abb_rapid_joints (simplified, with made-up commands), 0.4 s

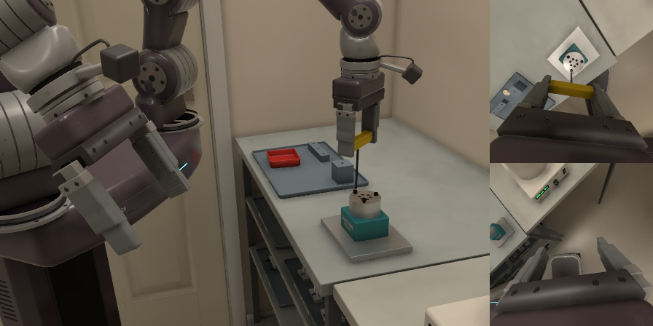R joints 27 -19 7 144 38 30 119, 322 -245 280, 47 11 -87, 8 -99 -8, 94. L joints 7 12 25 98 0 46 157, 429 232 191, -1 0 -100, -28 -96 1, 75. Torso joints 696. Base. Camera 601 -594 503, -41 83 -38, 91 41 -7
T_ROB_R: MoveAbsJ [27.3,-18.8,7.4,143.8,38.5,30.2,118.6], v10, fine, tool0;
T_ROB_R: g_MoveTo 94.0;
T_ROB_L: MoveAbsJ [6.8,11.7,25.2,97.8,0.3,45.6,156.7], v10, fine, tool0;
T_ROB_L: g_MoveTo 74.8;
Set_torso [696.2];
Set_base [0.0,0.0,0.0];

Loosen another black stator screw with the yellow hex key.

T_ROB_L: MoveAbsJ [6.5,11.8,25.2,97.6,0.1,46.1,103.7], v10, fine, tool0;
T_ROB_L: g_MoveTo 65.0;
Set_base [-0.1,0.0,0.0];
